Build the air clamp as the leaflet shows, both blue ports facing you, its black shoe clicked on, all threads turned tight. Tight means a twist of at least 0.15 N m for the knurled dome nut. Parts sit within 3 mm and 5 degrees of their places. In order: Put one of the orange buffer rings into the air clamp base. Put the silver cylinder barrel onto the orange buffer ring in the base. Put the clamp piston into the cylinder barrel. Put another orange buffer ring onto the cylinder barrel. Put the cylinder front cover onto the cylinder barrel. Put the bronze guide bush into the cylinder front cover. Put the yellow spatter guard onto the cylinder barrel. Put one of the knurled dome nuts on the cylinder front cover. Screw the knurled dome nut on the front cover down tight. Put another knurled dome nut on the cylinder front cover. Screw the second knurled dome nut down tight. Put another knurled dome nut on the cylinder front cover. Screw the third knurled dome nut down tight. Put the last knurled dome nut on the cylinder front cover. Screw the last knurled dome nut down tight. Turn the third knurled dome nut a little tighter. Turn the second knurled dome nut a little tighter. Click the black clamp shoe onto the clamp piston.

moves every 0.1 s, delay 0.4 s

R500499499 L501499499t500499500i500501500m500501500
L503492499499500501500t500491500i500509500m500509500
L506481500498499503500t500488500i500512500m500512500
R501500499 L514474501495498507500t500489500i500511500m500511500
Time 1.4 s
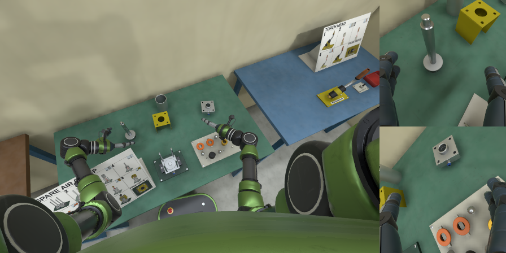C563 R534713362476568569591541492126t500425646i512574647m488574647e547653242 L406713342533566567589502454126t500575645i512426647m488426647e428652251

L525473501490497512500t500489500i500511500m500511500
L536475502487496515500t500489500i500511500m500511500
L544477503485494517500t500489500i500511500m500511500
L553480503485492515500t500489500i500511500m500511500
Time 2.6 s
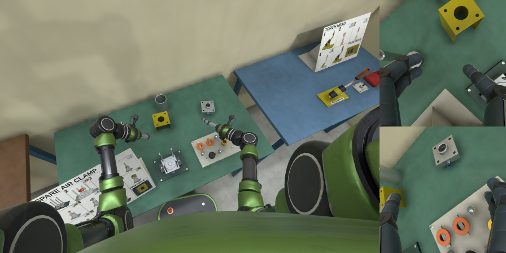C563 R533713362476568569591541492126t500425646i512574647m488574647e547653242 L437701344505588546593513465059t500539646i512462647m488462647e440654241

hold
hold
Li500498500m500498500
L500499499
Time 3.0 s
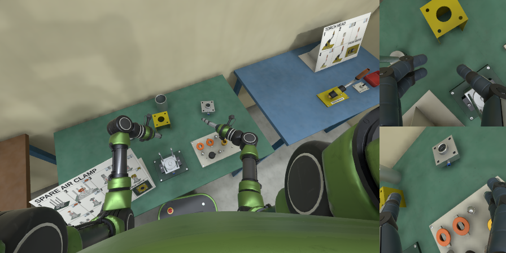C563 R533713362476568569591541492126t500425646i512574647m488574647e547653242 L449704344503591542594511469040t500528644i512471645m488471645e441654240

hold
hold
L500498499
hold
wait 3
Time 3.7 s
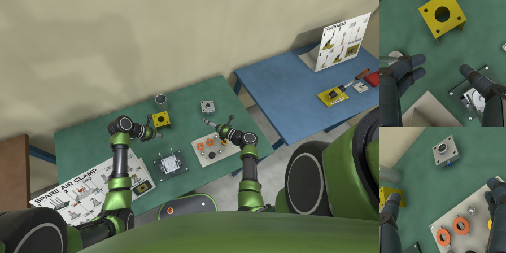C563 R533713362476568569591541492126t500425646i512574647m488574647e547653242 L449704345504590542594511469051t500535645i512466646m488466646e441654241

B503496500
B512487500
B523475501
B532466502
B535462502
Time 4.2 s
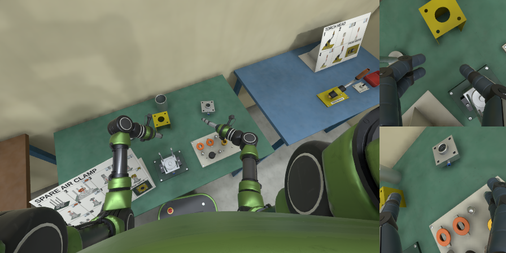C563 R533713362476568569591541492126t500425646i512574647m488574647e547653242 L449704345504590542594511469051t500535645i512466646m488466646e441654241

B532464501
B524473500
B513486500
hold
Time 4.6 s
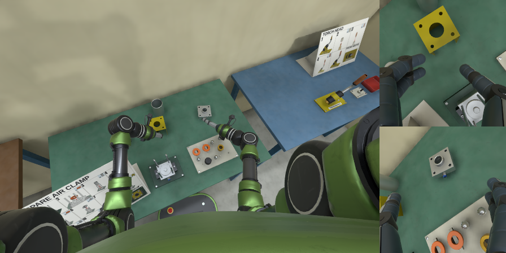C563 R535712363476568570591541492126t500425646i512574647m488574647e547653242 L450704346504590543594511469051t500535645i512466646m488466646e441654240

hold
hold
hold
hold
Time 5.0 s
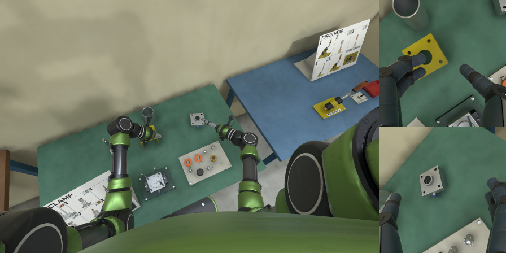C564 R532714359475568569591542492126t500425646i512574647m488574647e544653238 L448704342503591542594511469051t500535645i512466646m488466646e438654236

hold
hold
hold
hold
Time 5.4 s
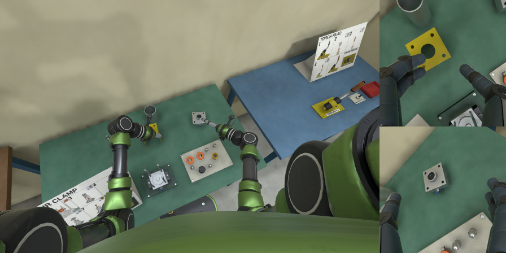C563 R534712363476568569591541492126t500425646i512574647m488574647e548653244 L450704345504590543594511469051t500535645i512466646m488466646e442654242

hold
hold
hold
L501500500
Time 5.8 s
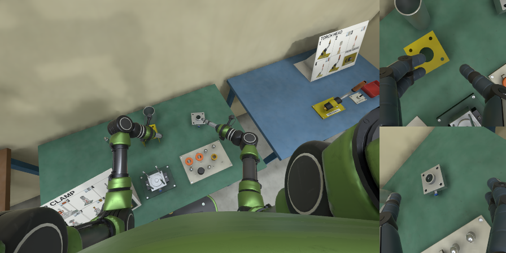C563 R533713361475568569591541492126t500425646i512574647m488574647e547653241 L449704344503591542594511469051t500535645i512466646m488466646e441654240

hold
L505495496
L511491492499499498500
L525498485498498497500
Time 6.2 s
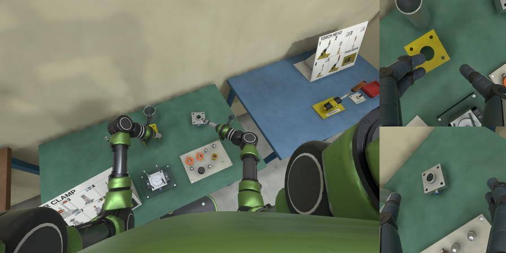C563 R534713362476568569591541492126t500425646i512574647m488574647e547653242 L449704345504590542594511469051t500535645i512466646m488466646e441654241

L539512478497496495500
L550526472495495494500
L555534469495495493500
L557537467493495493500
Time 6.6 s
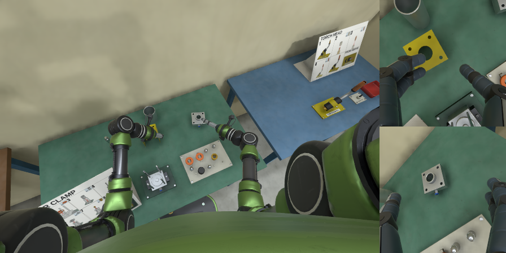C563 R534713362476568569591541492126t500425646i512574647m488574647e547653242 L451703344504591542595510469051t500535645i512466646m488466646e441654240

L557538467492495494500
L556537468488495497500
L556536469483495500500
L553534471479495503500
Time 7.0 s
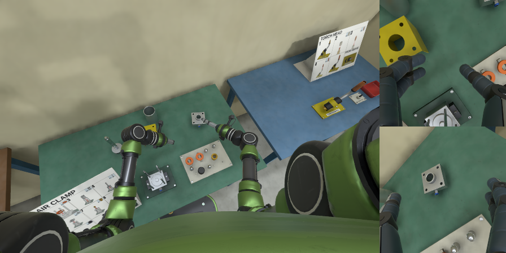C563 R533713362476568569591541492126t500425646i512574647m488574647e547653242 L466710336507592538597503474052t500535645i512466646m488466646e441654234

L550531474477496506500
L541526479479497506500
L532519484482498505500
L520512488488498504500
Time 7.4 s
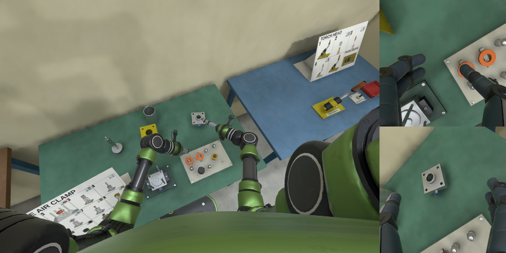C563 R533713362476568569591541492126t500425646i512574647m488574647e547653242 L483722326508596525598497479052t500535645i512466646m488466646e441654232

L511506493
hold
hold
hold
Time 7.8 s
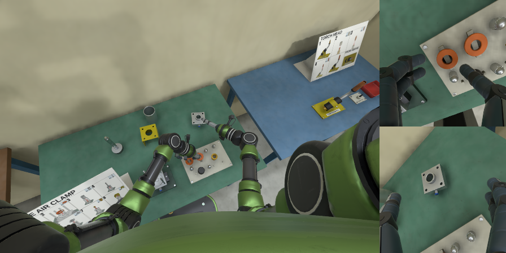C563 R533713362476568569591541492126t500425646i512574647m488574647e547653242 L495730320501600504599500483052t500535645i512466646m488466646e444654242

hold
L500507499500500499500
L500515499
L500523499
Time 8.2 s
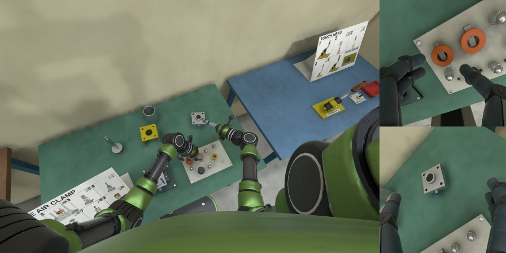C563 R533713362476568569591541492126t500425646i512574647m488574647e547653242 L497731318499600500599501484052t500535645i512466646m488466646e446654245

L500526499
L500524499
L499520498
L499513498
L499507499
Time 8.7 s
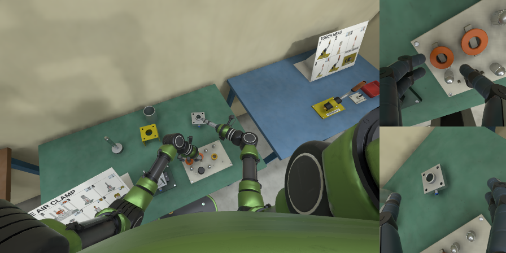C563 R533713362476568569591541492126t500425646i512574647m488574647e547653242 L498735318500600500599500484052t500535645i512466646m488466646e446653246

hold
hold
L500500499
hold
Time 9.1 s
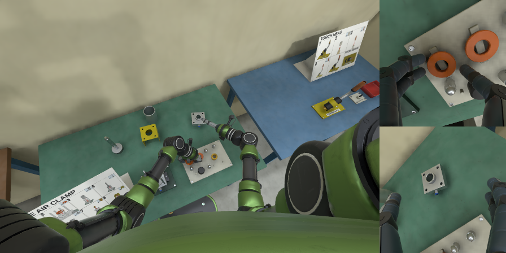C563 R533713362476568569591541492126t500425646i512574647m488574647e547653242 L497742318500600500599500484052t500535645i512466646m488466646e447653248

Lt500496500i500504500m500504500
Lt500495500i500505500m500505500
L500499499500501500500t500495500i500505500m500505500
Lt500495500i500505500m500505500
L500499500500500500500t500495500i500505500m500505500
Lt500501500i500501500m500505500
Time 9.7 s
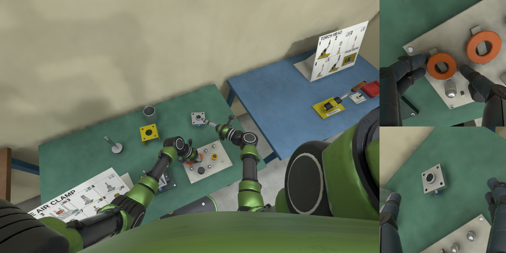C563 R533713362476568569591541492126t500425646i512574647m488574647e547653242 L497743318500600500599500484050t500534645i512467647m488467647e447653248

L500500499500500500500t500497499i500502499m500502499
Lt500493498i500504499m500503499
L499498499500500500500t500489497i500506498m500505498
L499488499
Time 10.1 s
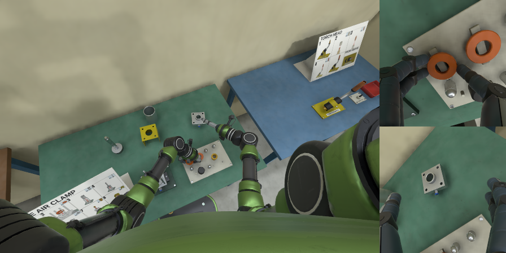C563 R533713362476568569591541492126t500425646i512574647m488574647e547653242 L498742318500600500599500484040t500529646i512472647m488472647e447653249

L497475497501499499500i500507498m500507498
L491459494504496497500m500507499
L484448489507494495500t500492499
L476441484510491492500
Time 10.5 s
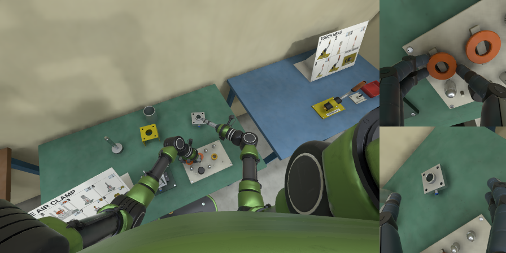C563 R533713362476568569591541492126t500425646i512574647m488574647e547653242 L498742318500600500599500484039t500528645i512472646m488473646e447653249

L470439479512489491500
L466440476512486491500
L463441475512485492500
L461444474509484494500
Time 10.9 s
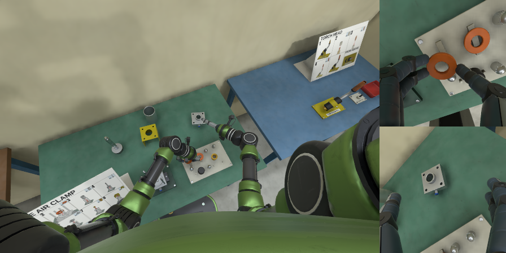C563 R533713362475568569591541492126t500425646i512574647m488574647e547653242 L495730317503600504599497488038t500528645i512472646m488473646e444654241

L459447473506483496500
L456451471502482498500
L453457470497482501500
L453466470491482504500
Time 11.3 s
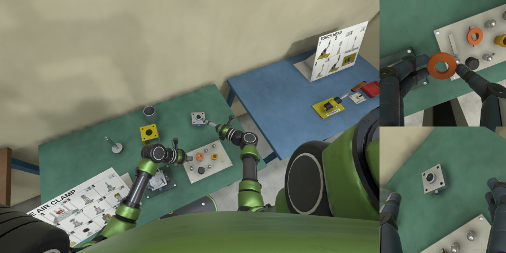C563 R534713362476568569591541492126t500425646i512574647m488574647e547653242 L485712311511598518599489500038t500528645i512472646m488473647e437653221

L455476471487483506500
L458486474484484507500
L462494477482486507500
L471505483485489505500
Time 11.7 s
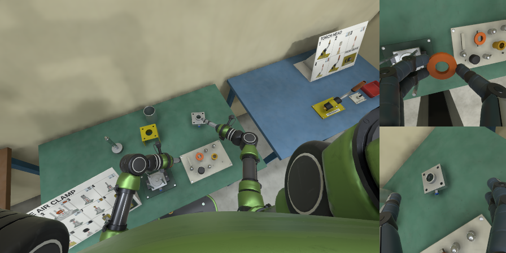C563 R533713362476568569591541492126t500425646i512574647m488574647e547653243 L472698302510597521597486518038t500528645i512472646m488473647e436648203

L480514488489492504500
L490515493
L495510496
hold
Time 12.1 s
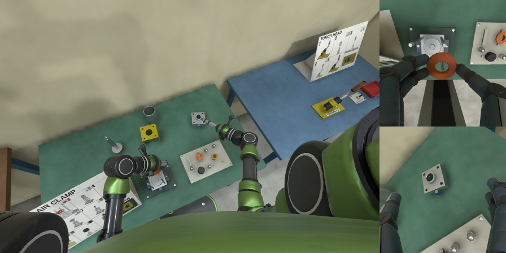C563 R533713362476568569591541492126t500425646i512574647m488574647e547653243 L459693294501600507594496535038t500528645i512472646m488473647e441646198

hold
hold
hold
hold
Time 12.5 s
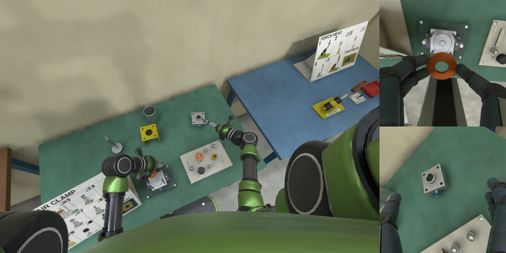C563 R533713362476568569591541492126t500425646i512574647m488574647e547653242 L455697292499600499592501540038t500528645i512472646m488473647e443647199

hold
L500501499
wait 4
L500511499500500499500
L500523498500500498500
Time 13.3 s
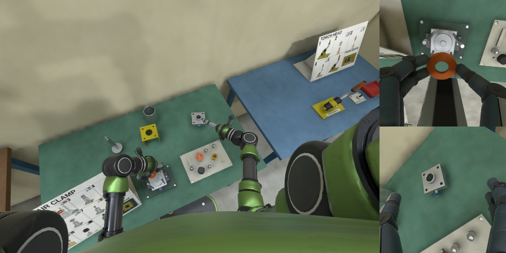C563 R533713362476568569591541492126t500425646i512574647m488574647e547653242 L455697292499600499592502540038t500528645i512472646m488473647e443647199

L500537498
L500545498
L500550499
L500552499
L500553499501500500500
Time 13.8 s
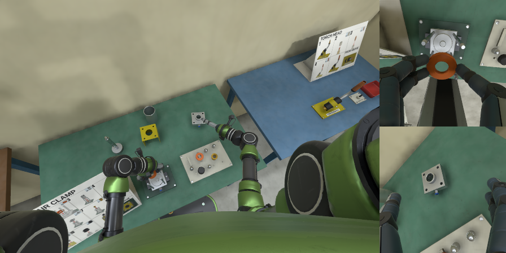C563 R533713362476568569591541492126t500425646i512574647m488574647e547653242 L455700292499600499592501540038t500528645i512472646m488473647e443647199

L500552499
L500546499
L500538499
L500528499
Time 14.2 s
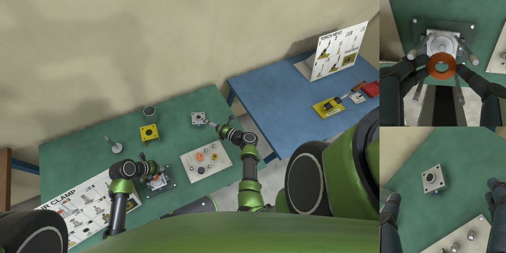C563 R533713362476568569591541492126t500425646i512574647m488574647e547653242 L455714292500600499592500540038t500528645i512472646m488473647e444647200

L500521499
hold
hold
L500502499
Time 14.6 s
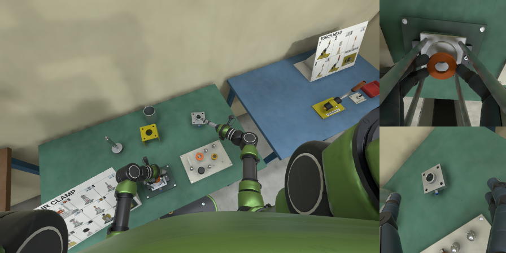C563 R533713362476568569591541492126t500425646i512574647m488574647e547653242 L455729291500600499592500540038t500528645i512472646m488473647e443648202

hold
hold
Lt500494499i500505500m500505499
Lt500498500i500502500m500502500
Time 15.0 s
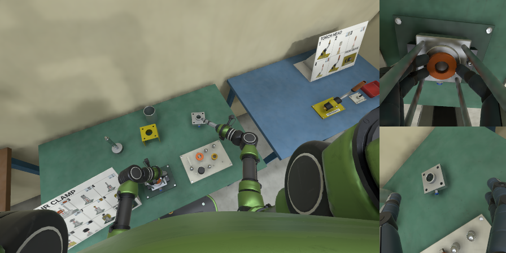C563 R533713362476568569591541492126t500425646i512574647m488574647e547653242 L455735291500600500592500540038t500528645i512472646m488473646e443649204

Lt500501500i500499500m500499500
L500498499t500502500i500498500m500497500
L500488499t500503500i500496500m500496500
L499474499t500504500i500495500m500495500
L496455498500501500500t500511500i500488500m500488500
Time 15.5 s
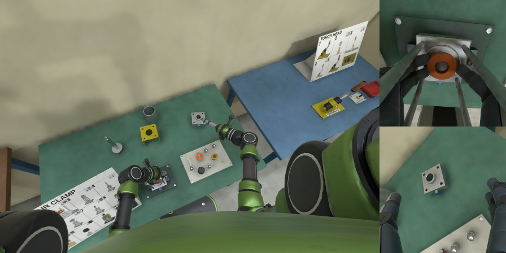C563 R533713362476568569591541492126t500425646i512574647m488574647e547653242 L455735291500600500592500540039t500529646i512472646m488473646e443649204

L493441496t500519500i500481500m500481500
L489433493501502500500t500518500i500482500m500481500
L485430494502503500500
L481434505505504500500
